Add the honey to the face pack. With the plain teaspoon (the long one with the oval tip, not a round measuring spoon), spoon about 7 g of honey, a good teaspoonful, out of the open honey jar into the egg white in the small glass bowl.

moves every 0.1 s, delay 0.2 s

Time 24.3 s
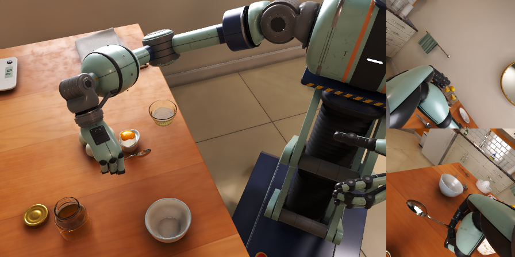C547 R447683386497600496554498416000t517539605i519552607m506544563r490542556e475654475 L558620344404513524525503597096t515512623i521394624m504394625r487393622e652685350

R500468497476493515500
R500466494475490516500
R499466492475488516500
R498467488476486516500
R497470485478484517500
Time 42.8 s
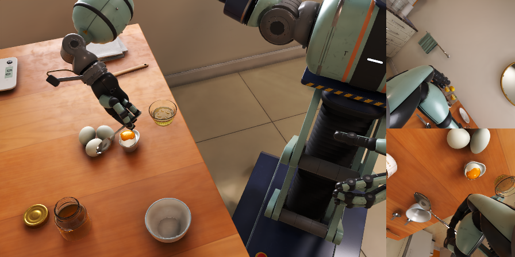C547 R459652392562505422522595523000t518539606i519552607m506545562r490543556e474604489 L558620344404513524525503597096t515512623i521394624m504394625r487393622e652685350

R505525493506508486500e498589487
R495499486498510492500e500581481
R485483474495514491500e500565469
R481476463498515486500e497542454
R485490457504515479500e496533445
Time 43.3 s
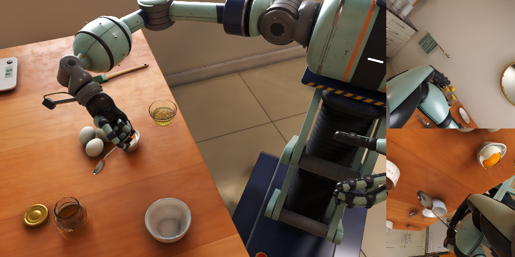C547 R454654380547492412544588516000t519539606i519552608m506545562r490543556e473635486 L558620344404514524525503597096t515512623i521394624m504394625r487393622e652685351

R482489456508516477500e495519442
R482491462511514478500
R486491471511511481500
R490493480510509486500
R494496488508506490500
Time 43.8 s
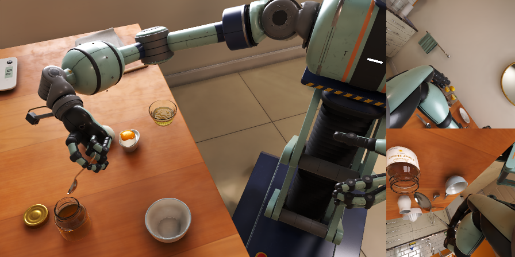C547 R442647358517490402574567506000t518539606i519552608m506545562r490543556e471647465 L558620344404514524525503597096t515512623i521394624m504394625r487393622e652685351

R497497495504504495500
R499498500501502498500
hold
hold
hold
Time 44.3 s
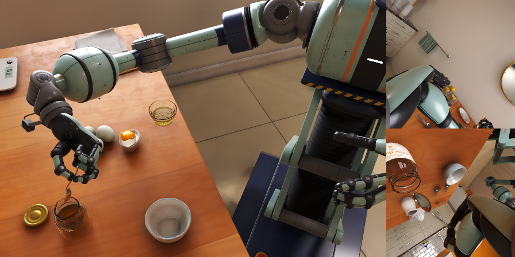C547 R438645351506500400584553505000t518539606i519552608m506545562r490543556e470645456 L558620344404513524525503597096t515512623i521394624m504394625r487393622e652685351

hold
hold
hold
hold
hold
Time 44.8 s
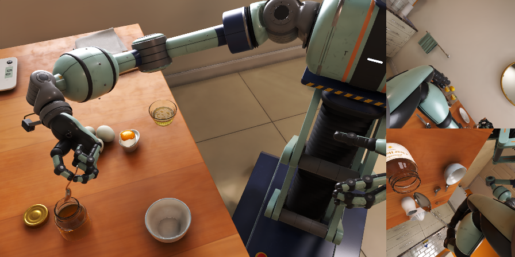C547 R438645351506499400585553505000t518539606i519552608m506545562r490543556e470645456 L558620344404513524525503597096t515512623i521394624m504394625r487393622e652685351

hold
hold
hold
hold
hold
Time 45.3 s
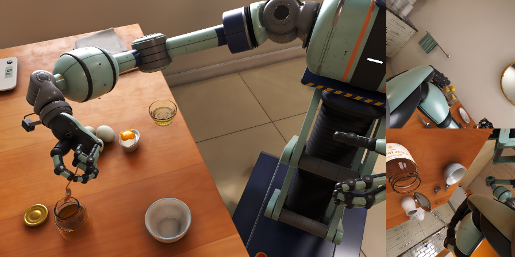C547 R438645351506499400584553505000t518539606i519552608m506545562r490543556e470645456 L558620344404513524525503597096t515512623i521394624m504394625r487393622e652685351

hold
Ri501493496
hold
hold
R500502502499500499500
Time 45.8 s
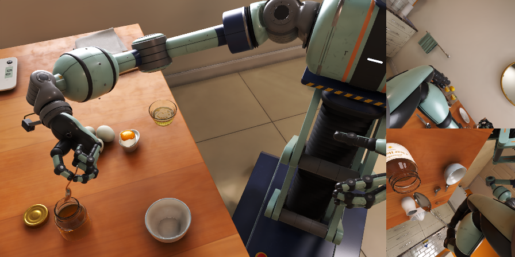C547 R438645351506499400584553505000t518539606i519552608m506545562r490543556e470645456 L558620344404513524525503597096t515512623i521394624m504394625r487393622e652685351

R499505503498500498500
R497510503496501497500
R496515503495501496500
R496521503496500494500
R496524503498500493500
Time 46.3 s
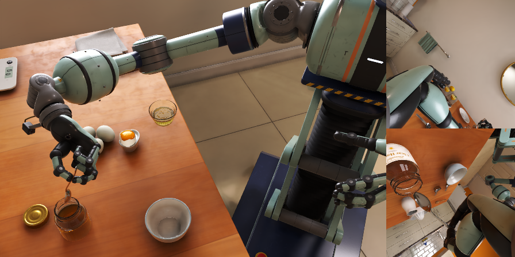C547 R437647351506496400586551503000t518539606i519552607m506545562r490543556e471647456 L558620344404513524525503597096t515512623i521394624m504394625r487393622e652685351

R497524502499500493500
R497523502499501494500
R498522503500500495500
R499521503500500496500
R500517502500500499500
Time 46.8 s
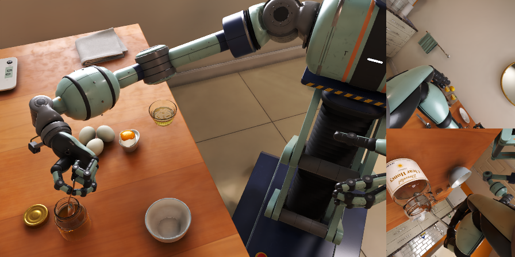C547 R434660352505492400591541501000t518539606i519552607m506545562r490543556e473652452 L558620344404513524525503597096t515512623i521394624m504394625r487393622e652685351

R501513502500501502500
R502508502500501507500
R504506502501500511500
R504504502501500513500
R504503502501501512500
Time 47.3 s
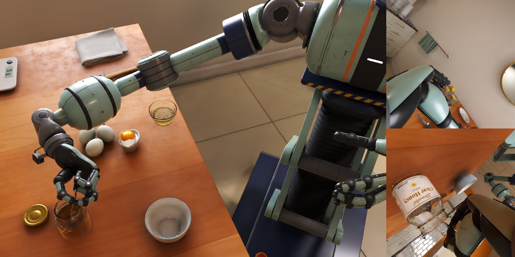C547 R433668352505492400591542501000t518539606i519552607m506545562r490543556e474655449 L558620344404513524525503597096t515512623i521394624m504394625r487393622e652685351

R503501502500501508500
R502500502500500504500
R502500502500500503500
R503499502500500504500
R510494502501501513500
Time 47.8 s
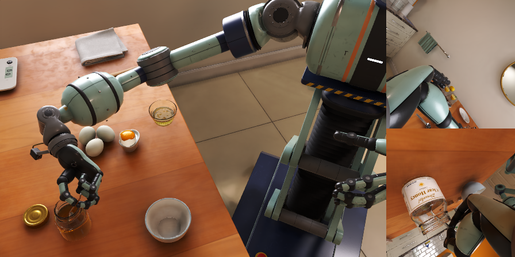C547 R434670352506494400582557502000t518539606i519552607m506545562r490543556e473654453 L558620344404513524525503597096t515512623i521394624m504394625r487393622e652685351

R518488502502501523500
R523488502502500530500
R524492501502500534500
R521499501502500535500
R516503501502500535500
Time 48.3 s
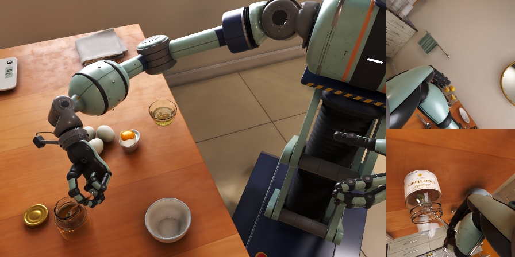C547 R440667351507498400561579503000t518539606i519552608m506545562r490543556e472651465 L558620344404513524525504597096t515512623i521394624m504394625r487393622e652685351

R510507502502500535500t500506497i502493495
R505509502501501534500
R502509502501500530500
R499508502501500525500
R498505502501501519500
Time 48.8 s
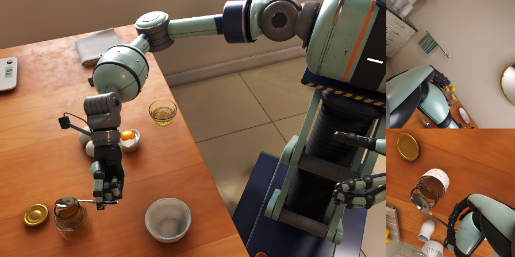C547 R447670351506506400501600507000t518539606i522551607m506545562r490543556e471641476 L558620344404513524525503597096t515512623i521394624m504394625r487393622e652685351

R499503503501501512500
R499501503500500506500
hold
hold
hold
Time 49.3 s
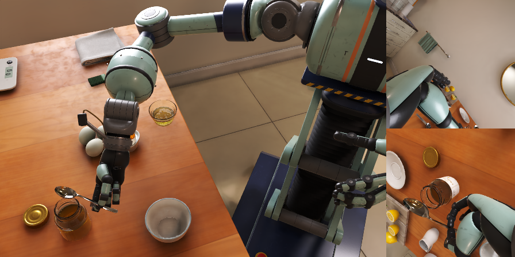C547 R446673351504509401471595508000t518539606i523551607m506545562r490543556e471640478 L558620344404513524525503597096t515512623i521394624m504394625r487393622e652685351

hold
Rt502506497i498493495
hold
hold
Rt502507497i501494496
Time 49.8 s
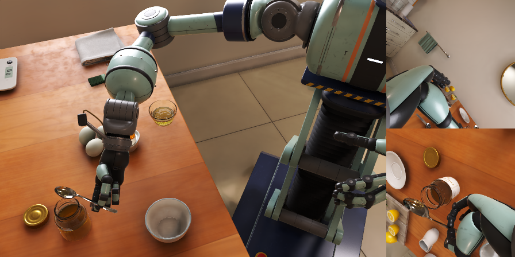C547 R446673351504509401471595508000t518539606i522551607m506545562r490543556e471640478 L558620344404513524525503597096t515512623i521394624m504394625r487393622e652685351

hold
hold
Ri497493495
hold
hold
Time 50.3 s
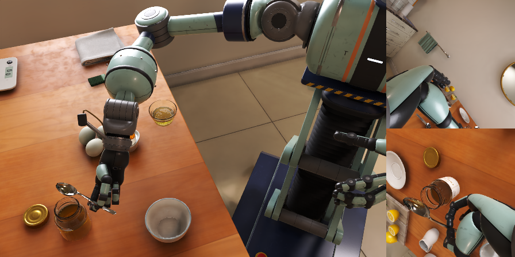C547 R446673351504509401471595508000t519539606i524550607m506545562r490543556e471640478 L558620344404513524525503597096t515512623i521394624m504394625r487393622e652685351

hold
hold
hold
Ri500493496
hold
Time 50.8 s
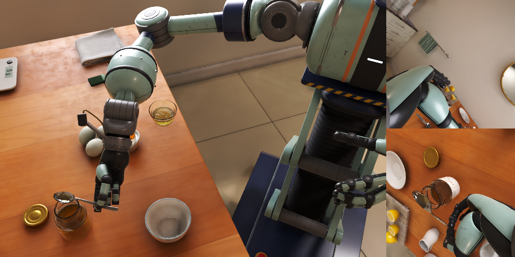C547 R446673351504509401471595508000t519539606i521551607m506545562r490543556e471640478 L558620344404513524525503597096t515512623i521394624m504394625r487393622e652685351

hold
Ri501494497
hold
hold
hold
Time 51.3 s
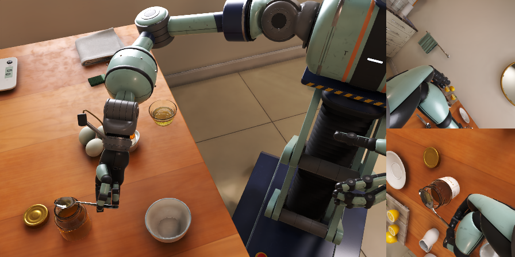C547 R446673351504509401471595508000t519539606i519551607m506545562r490543556e471640478 L558620344404513524525503597096t515512623i521394624m504394625r487393622e652685351

hold
hold
hold
hold
hold
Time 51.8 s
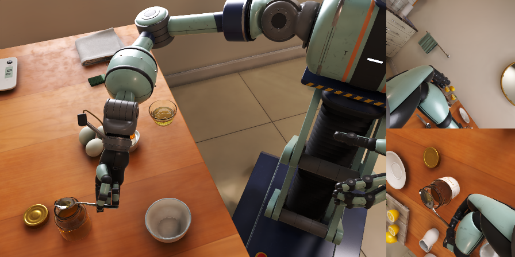C547 R446673351504509401471595508000t519539606i519552607m506545562r490543556e471640478 L558620344404513524525503597096t515512623i521394624m504394625r487393622e652685351

hold
hold
hold
hold
hold
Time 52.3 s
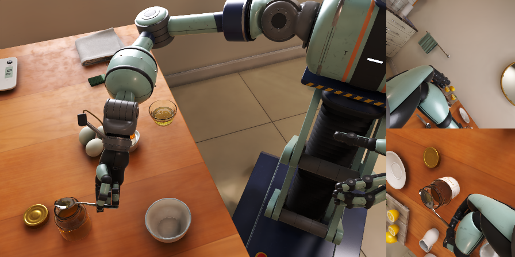C547 R446673351504509401471595508000t519539606i519552607m506545562r490543556e471640478 L558620344404513524525503597096t515512623i521394624m504394625r487393622e652685351

hold
hold
hold
hold
hold
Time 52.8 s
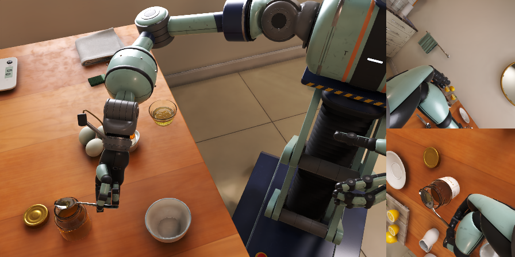C547 R446673351504509401471595508000t519539606i519552607m506545562r490543556e471640478 L558620344404513524525503597096t515512623i521394624m504394625r487393622e652685351

hold
hold
hold
R501497502
R501494502
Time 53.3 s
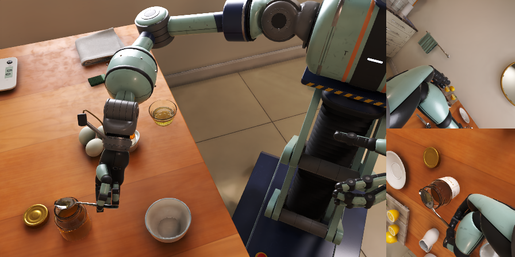C547 R446673351504509401471595508000t519539606i519552607m506545562r490543556e471640478 L558620344404513524525503597096t515512623i521394624m504394625r487393622e652685351

R500488503
R501485506500499500500
R504487520500492501500
R507492535500485501500
R507494542500483502500
